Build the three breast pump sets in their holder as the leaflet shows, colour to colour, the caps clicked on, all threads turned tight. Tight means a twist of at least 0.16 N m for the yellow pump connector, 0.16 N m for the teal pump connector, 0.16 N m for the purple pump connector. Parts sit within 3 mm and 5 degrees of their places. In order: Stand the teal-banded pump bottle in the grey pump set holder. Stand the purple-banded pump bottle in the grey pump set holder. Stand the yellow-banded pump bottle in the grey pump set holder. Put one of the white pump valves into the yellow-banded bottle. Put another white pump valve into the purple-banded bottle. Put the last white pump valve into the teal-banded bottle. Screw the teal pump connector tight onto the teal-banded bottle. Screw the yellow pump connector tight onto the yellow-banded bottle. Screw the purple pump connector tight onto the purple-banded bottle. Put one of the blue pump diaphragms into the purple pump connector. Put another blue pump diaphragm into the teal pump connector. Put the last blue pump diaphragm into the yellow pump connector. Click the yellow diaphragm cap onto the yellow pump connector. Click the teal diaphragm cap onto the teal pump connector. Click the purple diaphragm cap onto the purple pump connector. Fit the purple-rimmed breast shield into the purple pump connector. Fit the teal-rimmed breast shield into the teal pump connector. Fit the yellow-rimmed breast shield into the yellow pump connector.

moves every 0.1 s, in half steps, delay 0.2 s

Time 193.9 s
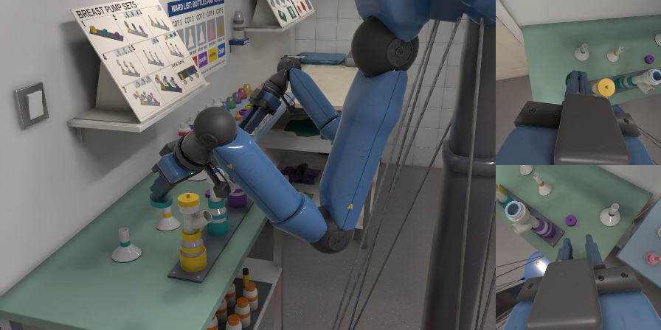C523 R493621614439572467453501588028e576625590 L451608481444571543561500580006e537624469

B491500500
B477500500
B462500500
L514492497500498502500 B452500500
B446500499
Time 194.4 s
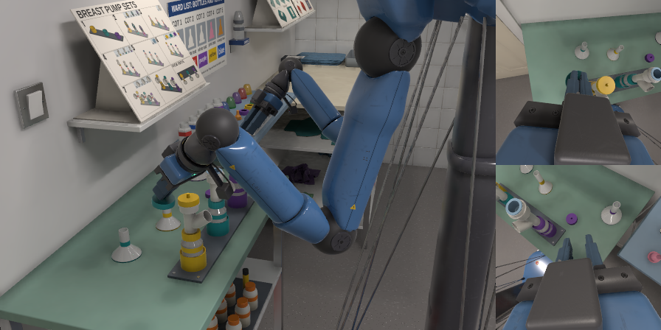C523 R495622613440572466453501588028e580625588 L453609481445571543561499579006e541624467

B447500499
B455500500
L492504502 B468500500
B482500500
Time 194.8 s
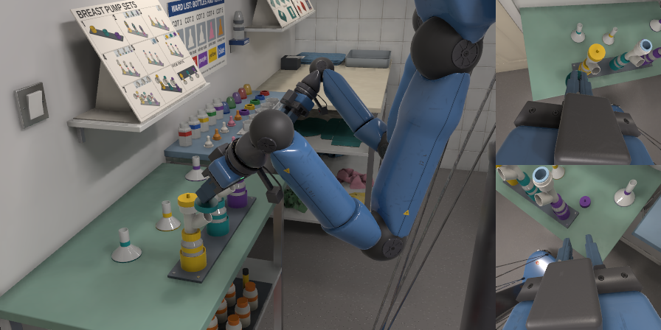C523 R520620606439572467453501588028e602625582 L478607473443571543560500580006e563624461

hold
hold
hold
hold
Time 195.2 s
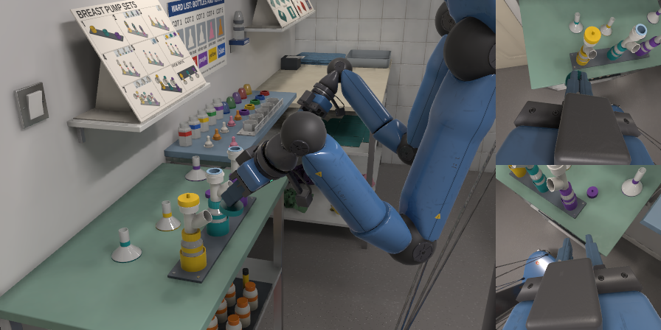C523 R529620603439572467453501588028e612625579 L487607470443571543560500580006e572624458

hold
hold
hold
hold
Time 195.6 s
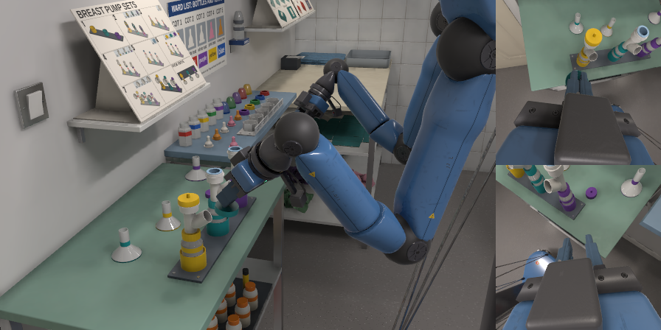C523 R527621604439572467453501588028e611625579 L485608471444571543560500580006e572624458

hold
hold
L497498525498508498500
L493498553495516497500
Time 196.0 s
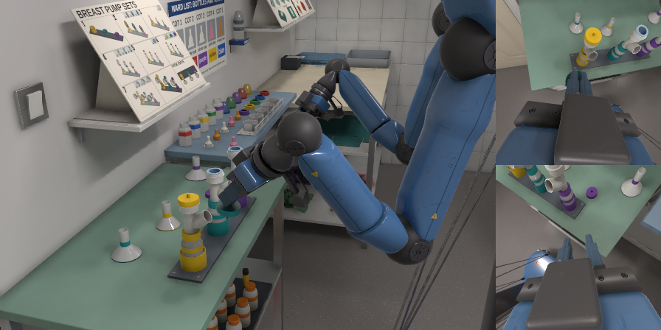C523 R528621604439572467453501588028e611625579 L486608471444571543560500580006e572624458

L486500579495524497500
L482502596495528495500
L481500604493532495500
L482500606493532495500
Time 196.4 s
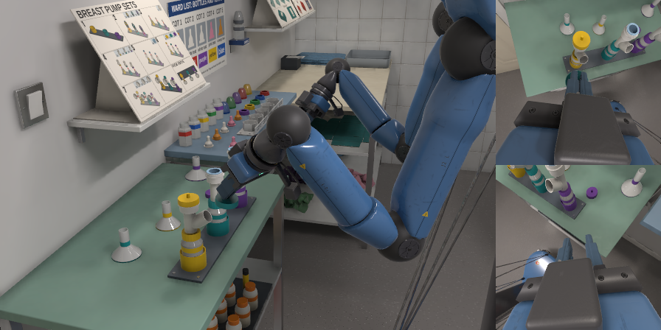C523 R528620603439572467453501588028e611625579 L484608481450573546569501573006e567623460

L482498606493532495500
L483498604493534495500
L483498604493534495500
L483500602493532495500
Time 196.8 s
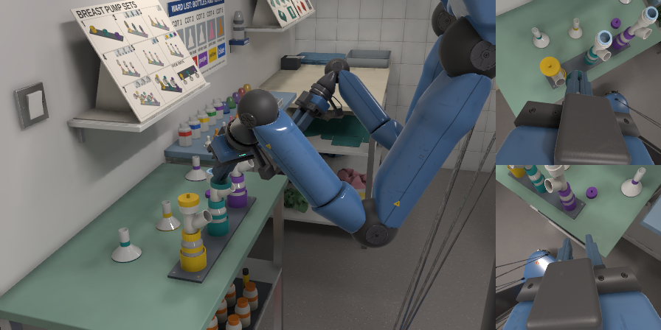C523 R528621604439572467453501588028e611625579 L480608505465578552584502554006e556619467

L482504596493530495500
L485510585495526495500
L491520553497516497500
L495526524498506500500
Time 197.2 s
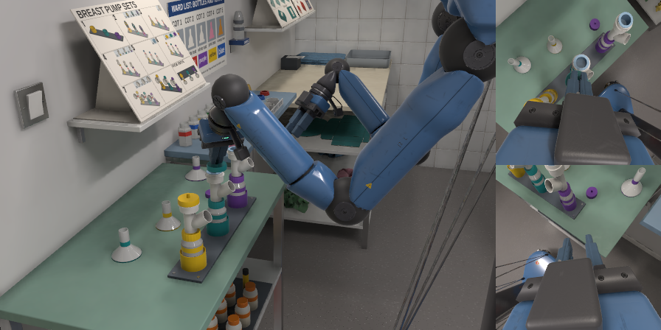C523 R528621604439572467453501588028e611625579 L477609528482582554595501531006e545612478

L499516504500502502500
hold
L500500498
hold
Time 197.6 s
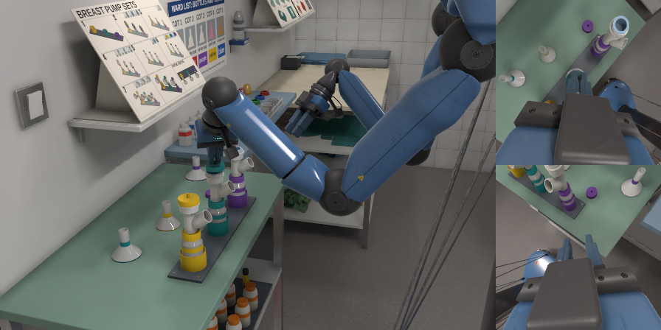C523 R528621604439572467453501588028e611625579 L475613536487583554597500523006e544610481

hold
hold
hold
hold
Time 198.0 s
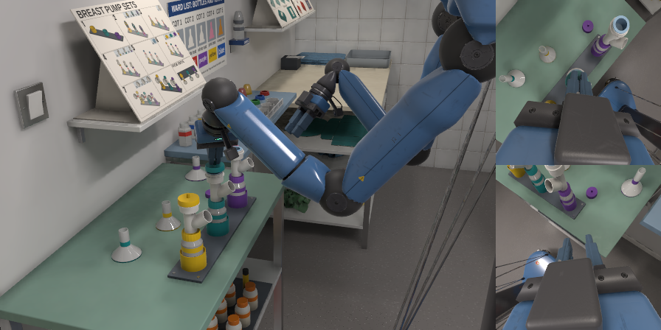C523 R528621604439572467453501588028e611625579 L475613536487583554597500523006e544610481

hold
L500500502
L499500506
L498502509
L499506506500498500500
L499508504
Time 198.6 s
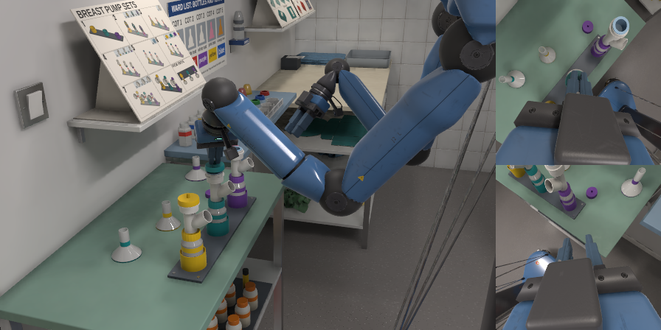C523 R528621604439572467453501588028e611625579 L475613536487583554597500523006e544610481

L500508502
L500510500
L500510500
L500510500
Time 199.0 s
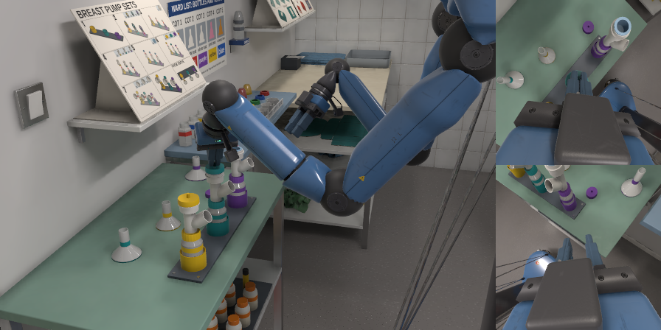C523 R528621604439572467453501588028e611625579 L475615537487583554597500524006e545610482

L500510500
L500508500
L502510498
L500512498
